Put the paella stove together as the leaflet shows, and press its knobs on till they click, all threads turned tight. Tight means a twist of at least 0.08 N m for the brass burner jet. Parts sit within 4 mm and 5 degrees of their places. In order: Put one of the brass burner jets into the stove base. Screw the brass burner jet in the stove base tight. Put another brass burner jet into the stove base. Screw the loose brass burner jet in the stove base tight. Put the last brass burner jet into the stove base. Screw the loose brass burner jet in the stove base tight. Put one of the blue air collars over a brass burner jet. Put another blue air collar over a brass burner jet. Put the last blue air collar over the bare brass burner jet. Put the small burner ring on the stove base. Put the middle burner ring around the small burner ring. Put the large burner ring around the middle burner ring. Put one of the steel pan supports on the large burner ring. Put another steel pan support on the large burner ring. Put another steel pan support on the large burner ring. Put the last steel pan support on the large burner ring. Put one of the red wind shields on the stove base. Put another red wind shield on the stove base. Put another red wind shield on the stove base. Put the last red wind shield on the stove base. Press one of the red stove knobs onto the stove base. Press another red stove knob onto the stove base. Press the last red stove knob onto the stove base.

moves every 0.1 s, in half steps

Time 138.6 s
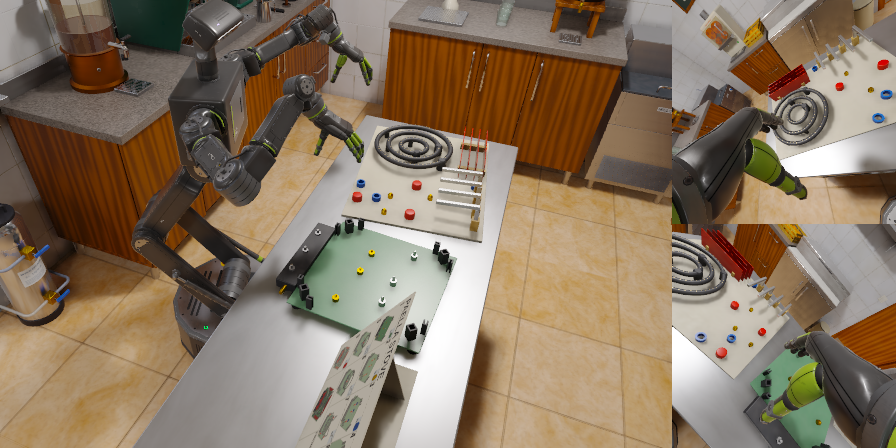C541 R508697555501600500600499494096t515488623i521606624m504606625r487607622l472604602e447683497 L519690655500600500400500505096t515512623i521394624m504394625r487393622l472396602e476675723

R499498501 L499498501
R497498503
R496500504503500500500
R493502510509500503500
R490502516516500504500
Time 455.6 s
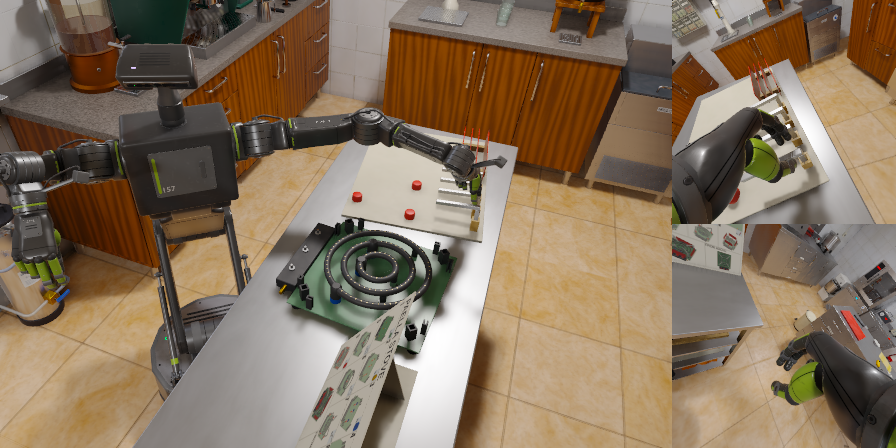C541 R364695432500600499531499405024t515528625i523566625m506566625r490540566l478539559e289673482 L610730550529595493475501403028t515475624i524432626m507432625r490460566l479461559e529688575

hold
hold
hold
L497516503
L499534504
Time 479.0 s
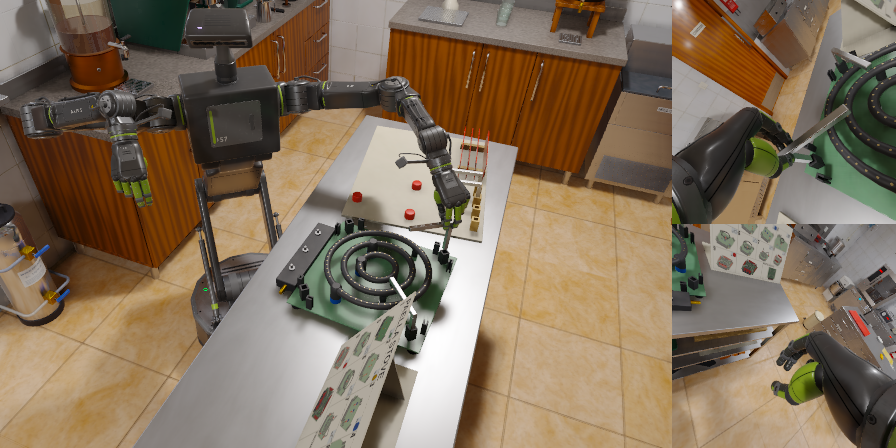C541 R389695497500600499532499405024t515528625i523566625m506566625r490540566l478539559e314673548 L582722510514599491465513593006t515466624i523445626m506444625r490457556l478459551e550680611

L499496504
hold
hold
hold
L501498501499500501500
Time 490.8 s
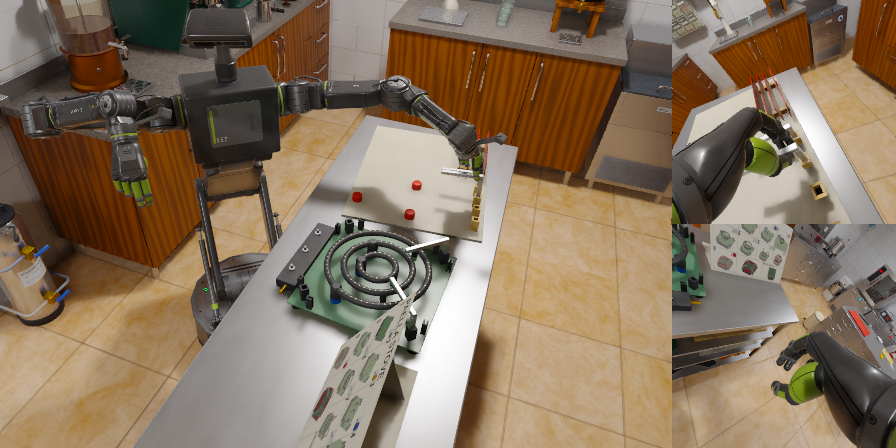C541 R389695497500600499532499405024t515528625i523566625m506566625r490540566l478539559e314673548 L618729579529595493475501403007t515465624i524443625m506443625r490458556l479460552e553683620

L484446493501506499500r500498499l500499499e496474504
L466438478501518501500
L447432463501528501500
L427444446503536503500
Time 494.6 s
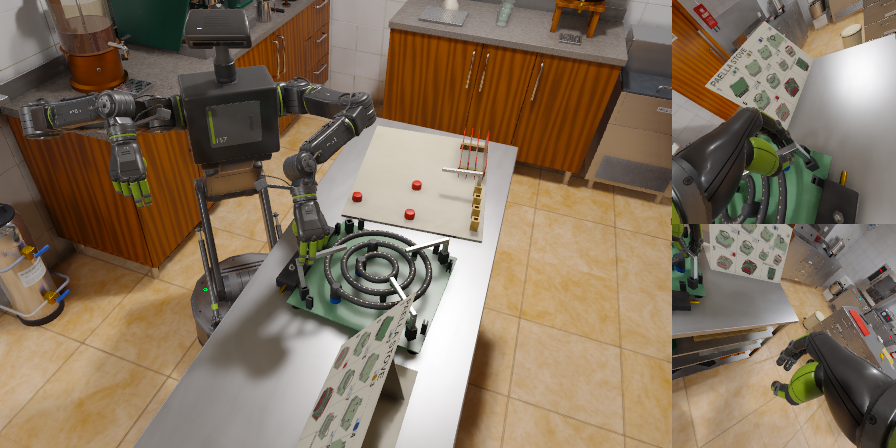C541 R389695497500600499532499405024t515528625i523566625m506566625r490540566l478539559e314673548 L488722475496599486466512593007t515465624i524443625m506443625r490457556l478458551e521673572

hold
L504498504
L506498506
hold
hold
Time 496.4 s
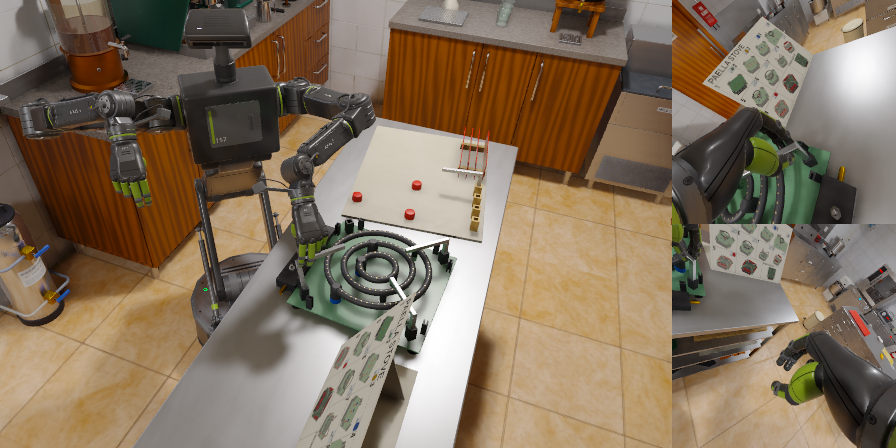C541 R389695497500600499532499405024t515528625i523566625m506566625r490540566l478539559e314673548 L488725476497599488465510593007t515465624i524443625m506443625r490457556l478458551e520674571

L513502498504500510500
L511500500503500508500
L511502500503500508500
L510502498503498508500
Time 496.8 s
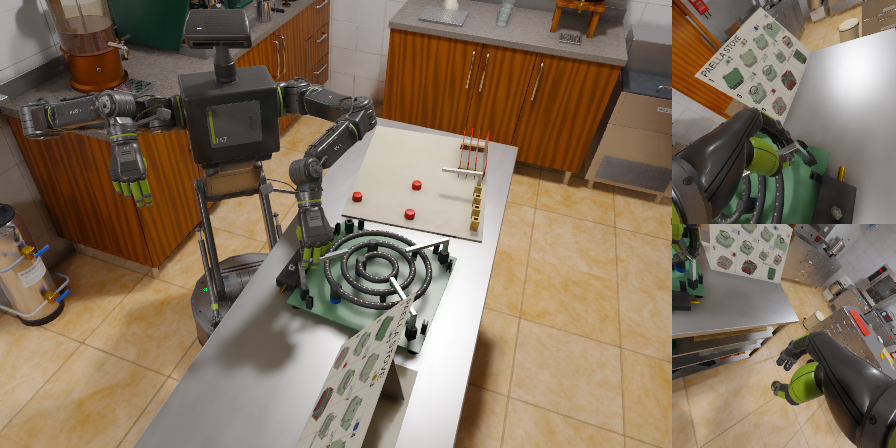C541 R389695497500600499532499405024t515528625i523566625m506566625r490540566l478539559e314673548 L490726475490599491465505593007t515465624i524443625m506443625r490457556l478458551e522676571

L511504497503498508500
L510504498503500508500
L510506501
L507506501503500503500
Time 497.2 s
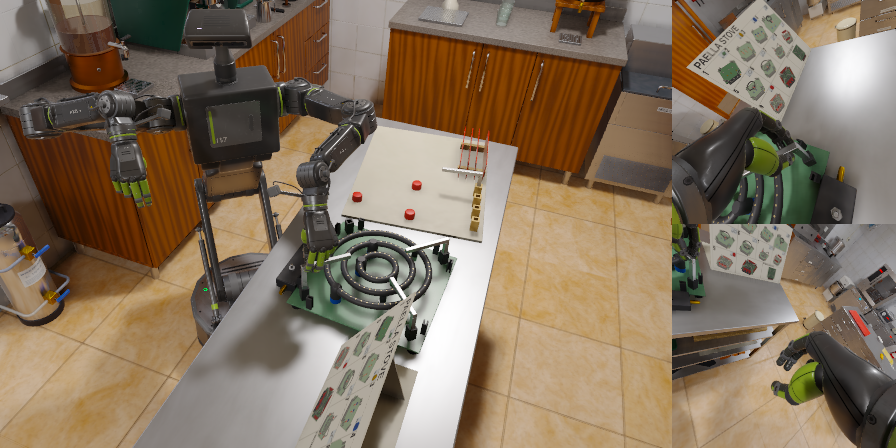C541 R389695497500600499532499405024t515528625i523566625m506566625r490540566l478539559e314673548 L491728474485599493464501593007t515465624i524443625m506443625r490457556l478458551e522679571

L503508503501500501500
L500508503
L502510504
L503508503
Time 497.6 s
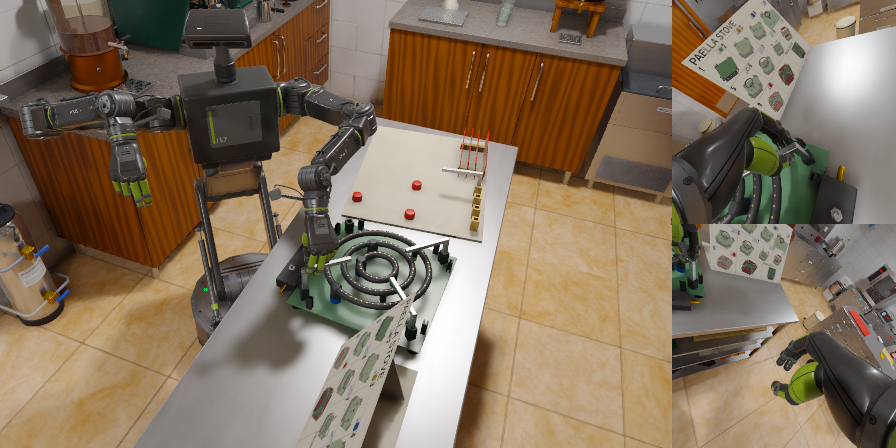C541 R389695497500600499532499405024t515528625i523566625m506566625r490540566l478539559e314673548 L492730474484599494464500593007t515465624i524443625m506443625r490457556l478458551e522680571

L503508503
L502508504
L500508503
L500508503
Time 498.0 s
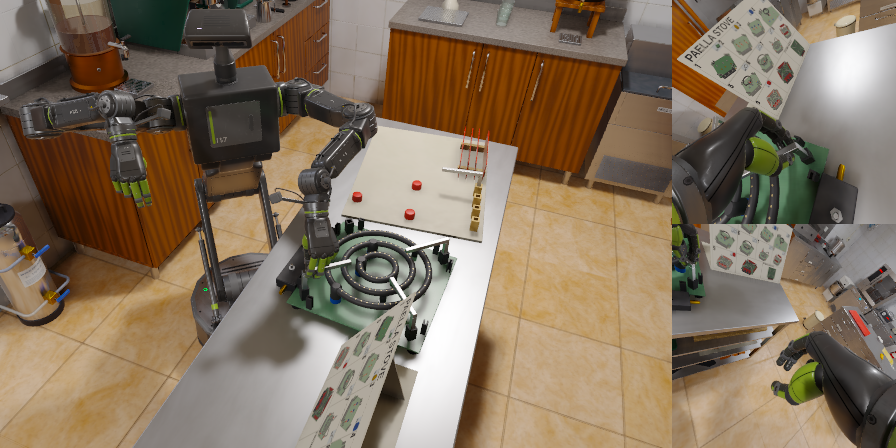C541 R389695497500600499532499405024t515528625i523566625m506566625r490540566l478539559e314673548 L492733474484599494464500593007t515465624i524443625m506443625r490457556l478458551e522681570

L502508504
L502510504
L503508503
L502510504i498510496
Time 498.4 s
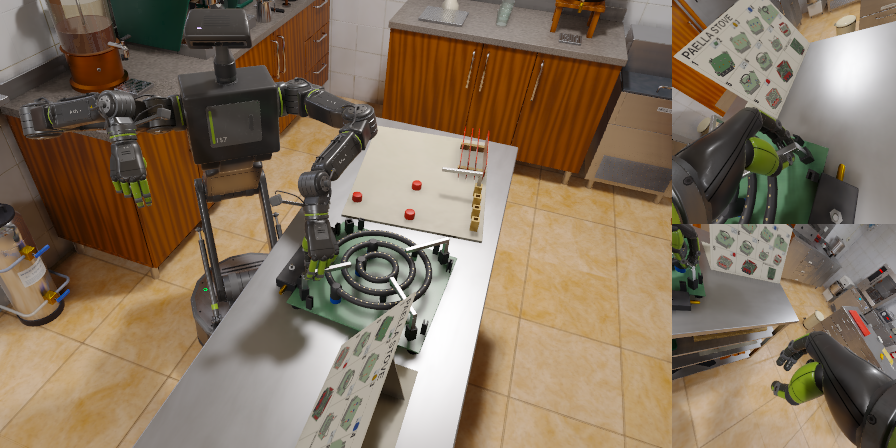C541 R389695497500600499532499405024t515528625i523566625m506566625r490540566l478539559e314673548 L492735474484599493464501593007t515465624i524443625m506443625r490457556l478458551e523682570

L500496503
hold
L501498501
hold
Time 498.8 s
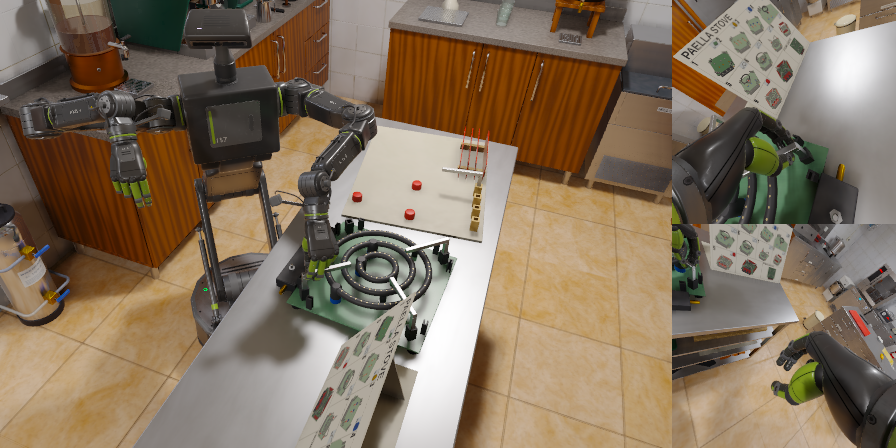C541 R389695497500600499532499405024t515528625i523566625m506566625r490540566l478539559e314673548 L492735474484599494464500593007t515465624i524443625m507443625r490457556l478458551e523682570

hold
hold
Lt502486495i498506498m499507497
L501496501t500498500i500501500m500501500
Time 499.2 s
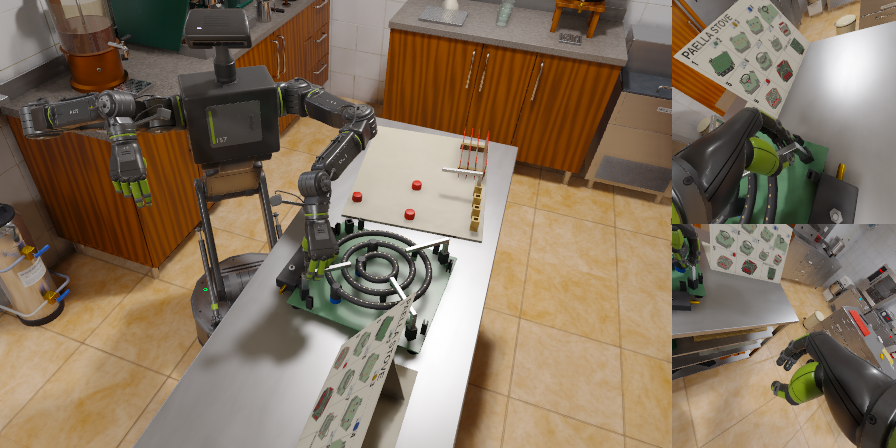C541 R389695497500600499532499405024t515528625i523566625m506566625r490540566l478539559e314673548 L492734474484599494464500593007t515465624i524443625m506443625r490457556l478458551e523682570

Lt500502500i500498500m500498500
Lt500504500i500496500m500496500
Lt500507499i500492499m500492499r500501501l500501501
Lt500509500i500491500m500490500r500501502l500500503
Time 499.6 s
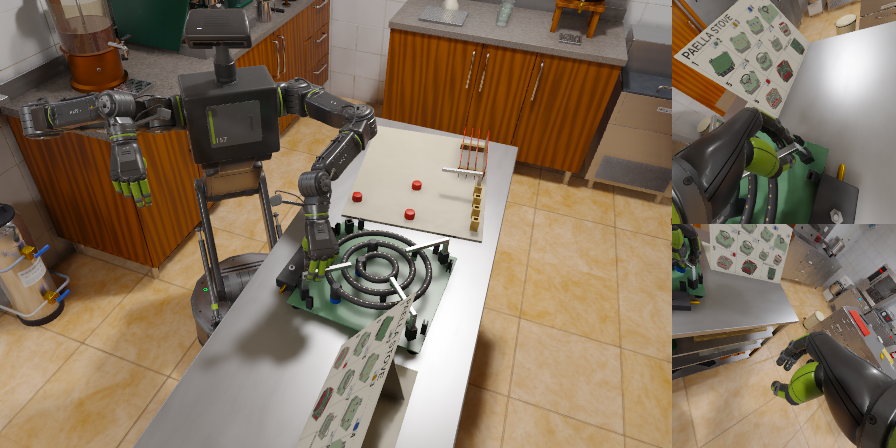C541 R389695497500600499532499405024t515528625i523566625m506566625r490540566l478539559e314673548 L492734474484599494464500593016t515469624i524439625m506438625r490457556l478458551e523682570

Lt500506500m500493500r500502506l500501504
Lm500497500r500501504l501502506
L502496504r500502506l501503504
L504478507500498500500r500501505l500500502
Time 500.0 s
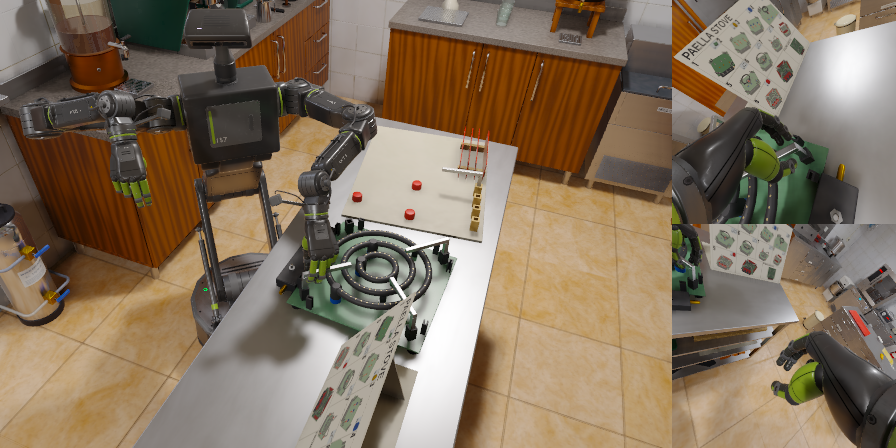C541 R389695497500600499532499405024t515528625i523566625m506566625r490540566l478539559e314673548 L492734474484599494464500593028t515475624i524432625m506432625r490459562l478460557e523682570

L512456514499496501500l500500502
L533446532499486501500
L556446554499474501500r500500501
L575462572500466503500e551468560
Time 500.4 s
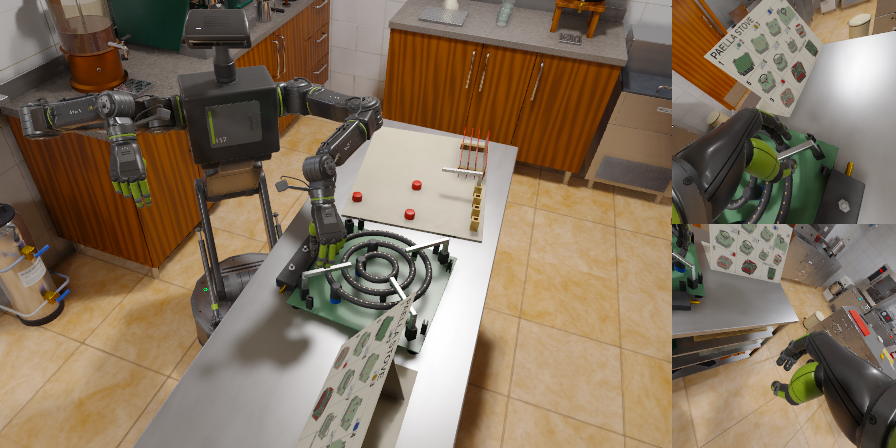C541 R389695497500600499532499405024t515528625i523566625m506566625r490540566l478539559e314673548 L498724480485598491454501589028t515475624i524432625m506432625r490460566l478460559e528677576

L584478580500462503500
L587490583501458501500l501500500
L587496583501456501500
L588498584499452501500e542496566
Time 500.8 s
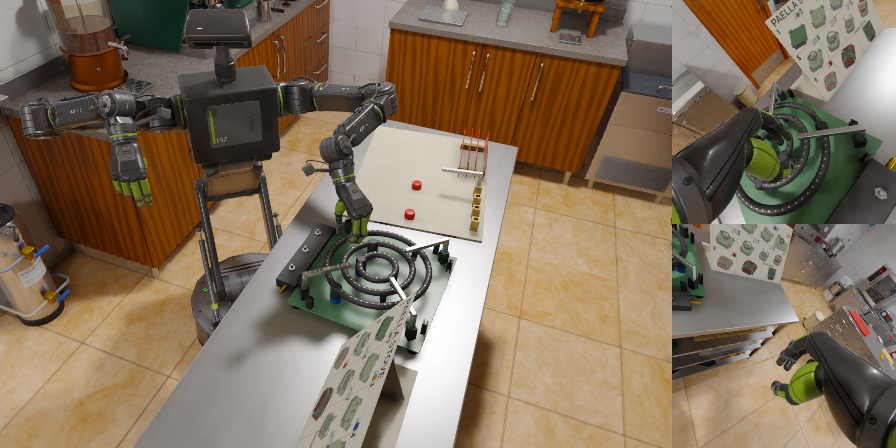C541 R389695497500600499532499405024t515528625i523566625m506566625r490540566l478539559e314674548 L516721497486598486430500571028t515475624i524432625m506432625r490460566l479460559e539674591

L587498583499450501500e535496564
L587498583499450501500e530500559
L588502584500448500500e528508557
L587500583500446500500e524506553
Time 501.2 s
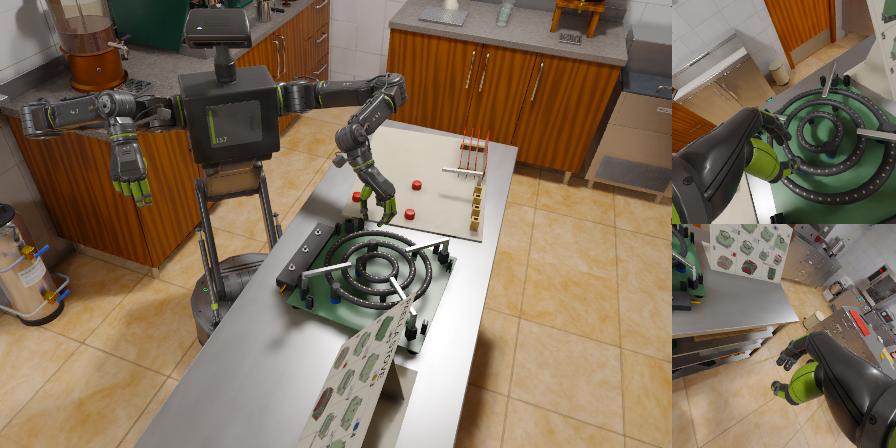C541 R389695497500600499532499405024t515528625i523566625m506566625r490540566l478539559e314673548 L535721514492598480409501540028t515475624i524432625m506432625r490460566l479460559e547674605

L587500583499444501500e519508549
L587500583499442501500e517510549
L585500582500442500500e514512544
L585500582500442500500e512512542
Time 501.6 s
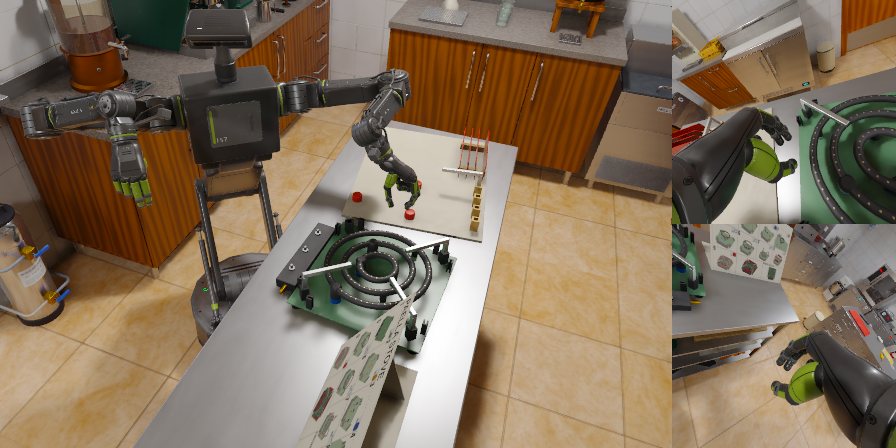C541 R389695497500600499532499405024t515528625i523566625m506566625r490540566l478539559e314674548 L554721531500597476400500500028t515475624i524432625m506432625r490460566l479460559e551676616

L587498583499442499500e511512541
L585500582499444499500e509512539
L585500582499444499500
L585498582499444499500
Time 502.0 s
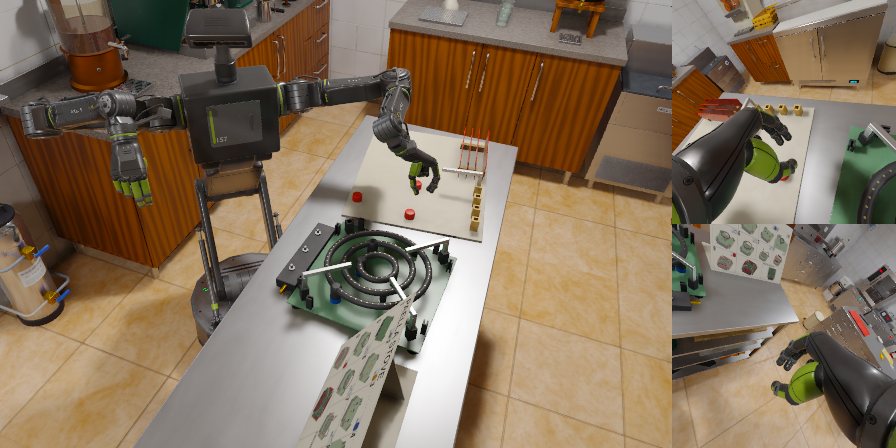C541 R389695497500600499532499405024t515528625i523566625m506566625r490540566l478539559e314673548 L573722549510597477409500458028t515475624i524432625m506432625r490460566l479460559e553679625

L584498580499446499500
L584500580500448497500
L582500579500450497500
L584498577500452497500e500502517
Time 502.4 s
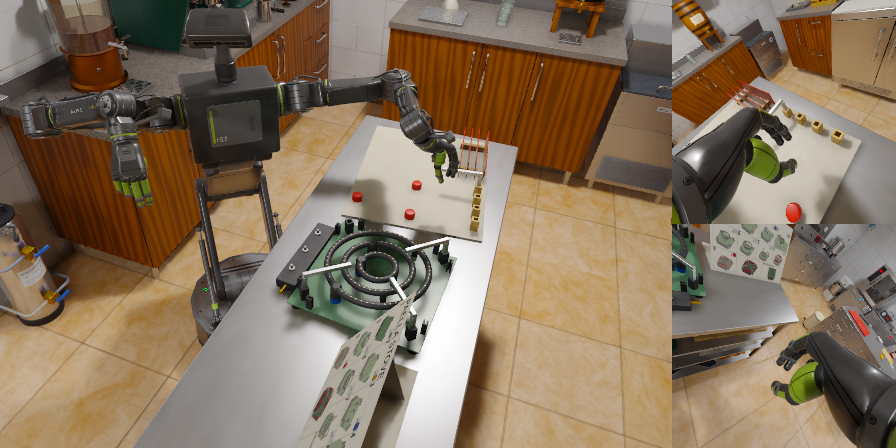C541 R389695497500600499532499405024t515528625i523566625m506566625r490540566l478539559e314673548 L592722566520596482432500427028t515475624i524432625m506432625r490460566l479460559e554683631

L584498577498454496500
L584500580498456496500
L584504580500458497500
L579512576500464497500
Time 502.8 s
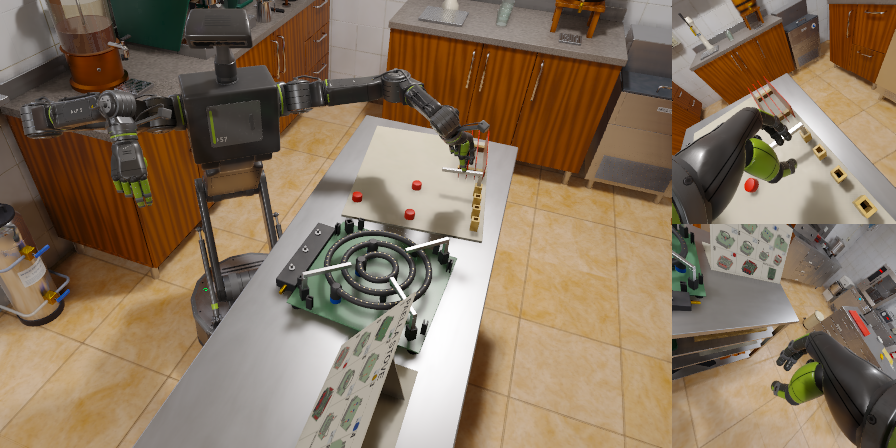C541 R389695497500600499532499405024t515528625i523566625m506566625r490540566l478539559e314673548 L611723584526596489460500409028t515475624i524432625m506432625r490460566l479460559e554684633

L569520566500470497500
L546528544500480497500
L523532522
L507520507501498499500
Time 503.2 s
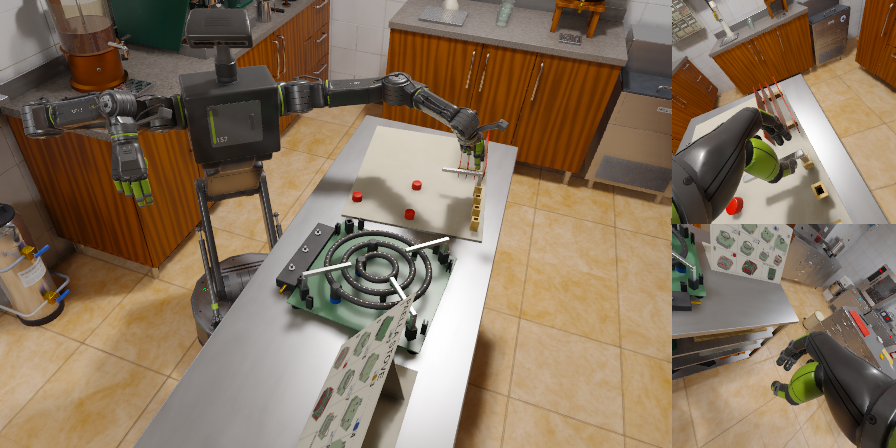C541 R390695497500600499532499405024t515528625i523566625m506566625r490540566l478539559e314673548 L622729594528596493474501403028t515475624i524432625m506432625r490460566l479460559e554686632

hold
L497498500
L496498502499500499500
hold
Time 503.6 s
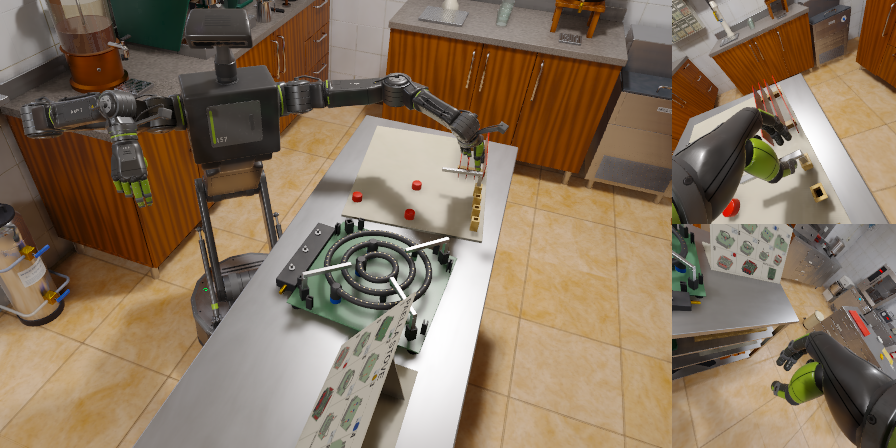C541 R389695497500600499532499405024t515528625i523566625m506566625r490540566l478539559e314673548 L622730594529596493475501403028t515475624i524432625m506432625r490460566l479460559e555686632

hold
hold
hold
L497496500
L494496497
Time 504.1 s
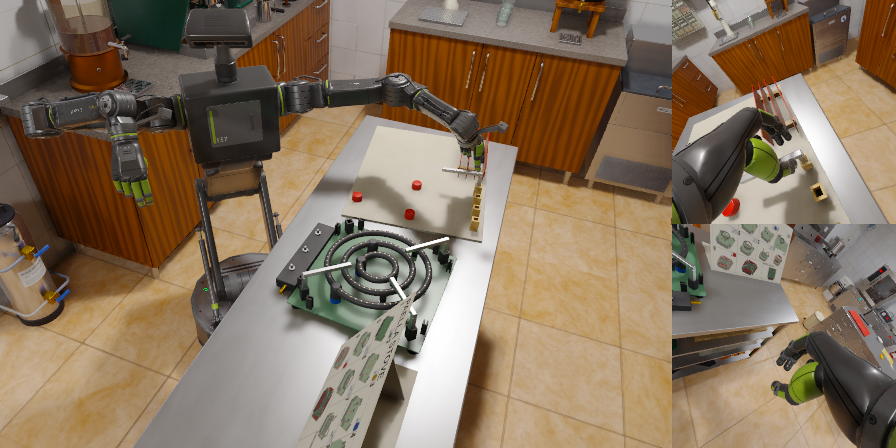C541 R389695497500600499532499405024t515528625i523566625m506566625r490540566l478539559e314673548 L622730594529595493475501403028t515475624i524432625m506432625r490460566l479460559e555686632

hold
hold
hold
L496514502
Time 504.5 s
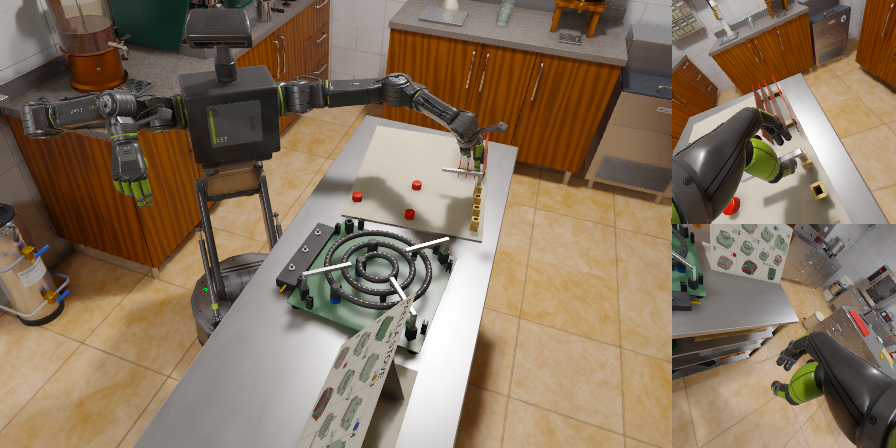C541 R389695497500600499532499405024t515528625i523566625m506566625r490540566l478539559e314673548 L622730594529595493475501403028t515475624i524432625m506432625r490460566l479460559e555686632

L496532502e501502499
L499538501501500499500
L499528501
L499516501
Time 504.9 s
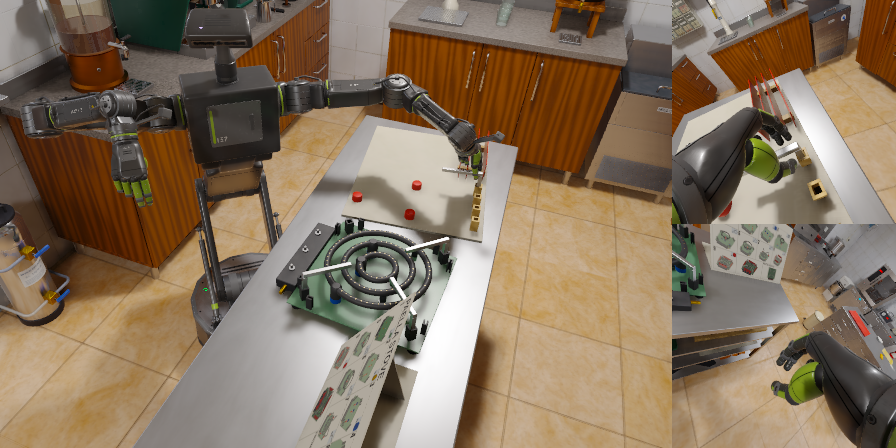C541 R389695497500600499532499405024t515528625i523566625m506566625r490540566l478539559e314673548 L622738594529595494475502403028t515475624i524432625m506432625r490460566l479460559e555688632

hold
hold
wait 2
Lt500495500i499504500m500505500
hold
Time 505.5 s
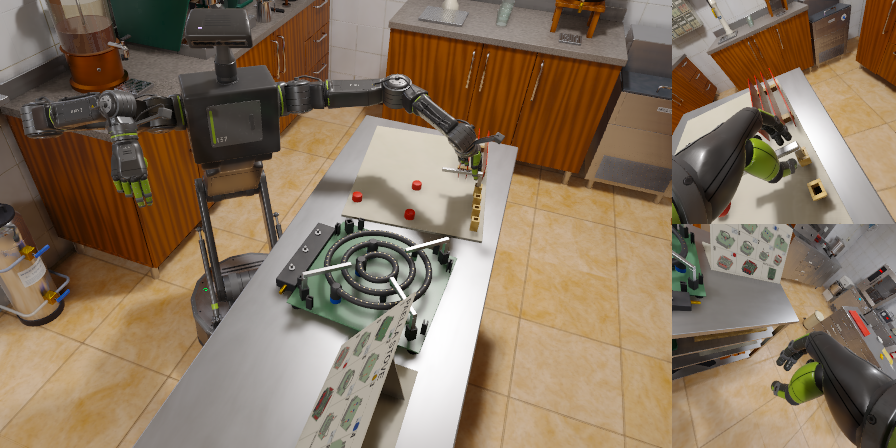C541 R389695497500600499532499405024t515528625i523566625m506566625r490540566l478539559e314673548 L622738594529595494475501403027t515474624i524433625m506433625r490460566l479460559e555688632

Lt500495500i500505500m500505500
Lt500496500i500504500m500505500
Lt500496500i500504500m500505500
Lt500496500i500505500m500505500
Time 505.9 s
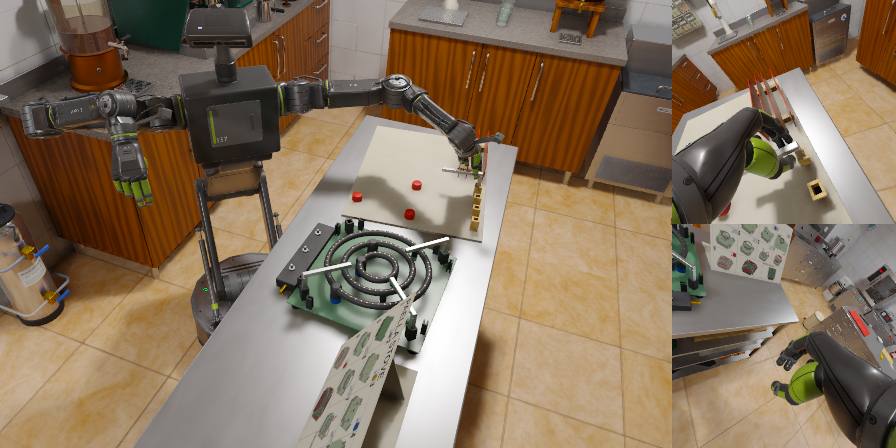C541 R389695497500600499532499405024t515528625i523566625m506566625r490540566l478539559e314673548 L622738594529595494475501403014t515468624i524439625m506439625r490460566l479460559e555688632

Lt500496500i500505500m500505500
Lt500496500i500505500m500499500
Lt500499500i500502500m500501500
Lt501491497i499504499m500505498r500500499
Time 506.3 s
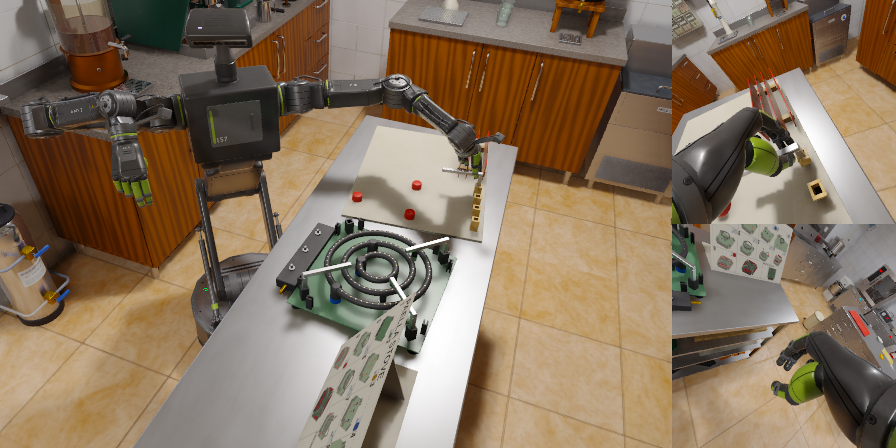C541 R389695497500600499532499405024t515528625i523566625m506566625r490540566l478539559e314673548 L622738594529595494475501403010t515466625i524442626m506441626r490460566l479460559e555688632

Lt501483494i498508497m499510496r500500497l500500497
Lt502477490i498511495m499511494
Lt502478491r500500497
Lt502477491i498511495m499512494r500500497l501499498
Lm499511495l501499498
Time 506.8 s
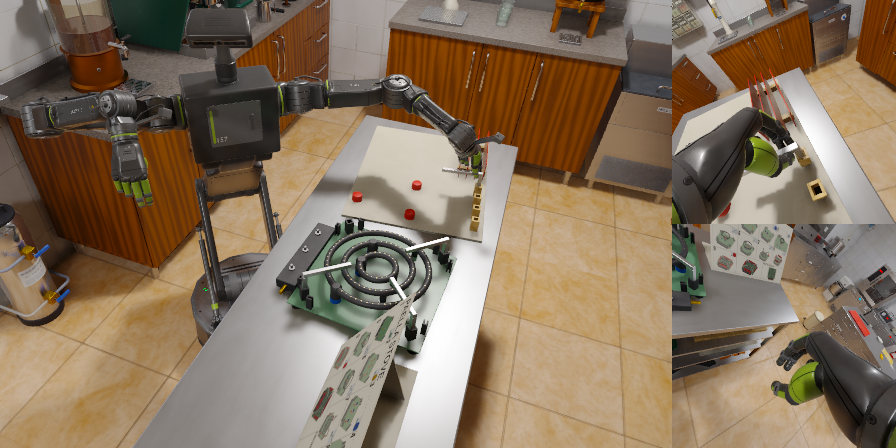C541 R389695497500600499532499405024t515528625i523566625m506566625r490540566l478539559e314673548 L622738594529595494475501403007t515465624i524443625m506443625r490460562l479460556e555688632

Lr500500497l500499498
hold
L496494502r500499497l500500498
L496480502
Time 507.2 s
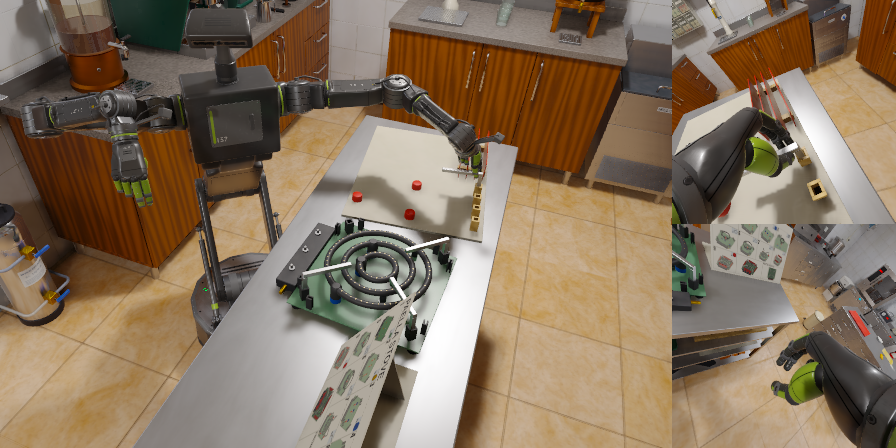C541 R390695497500600499532499405024t515528625i523566625m506566625r490540566l478539559e314673548 L622738594529595494475501403007t515464624i524443625m506443625r490459558l479459553e555688632

L494464500r500499498l500499498
L493454502
L493454502500502500500r499499499l500499498
L487454496500508500500
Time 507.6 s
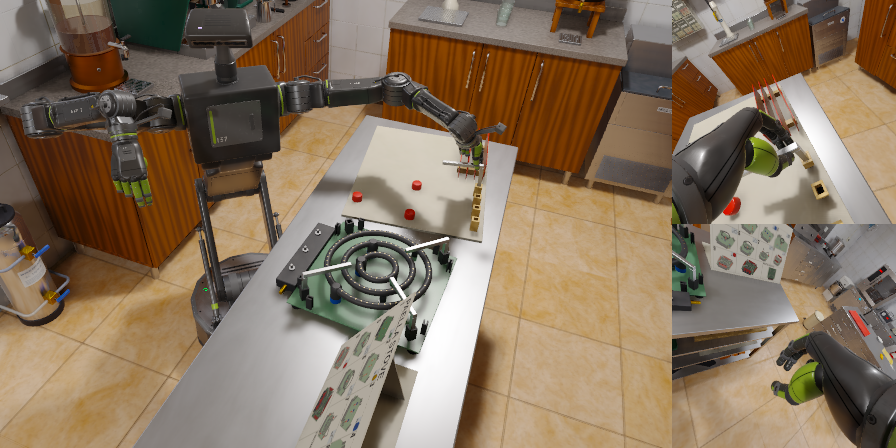C541 R389695497500600499532499405024t515528625i523566625m506566625r490540566l478539559e314673548 L621729593529595493473501404007t515464624i524443625m506443625r490458557l478458551e554686633

L476454491500516500500
L457456481499534501500r500499499
L440458470499554504500
L434466459499566504500
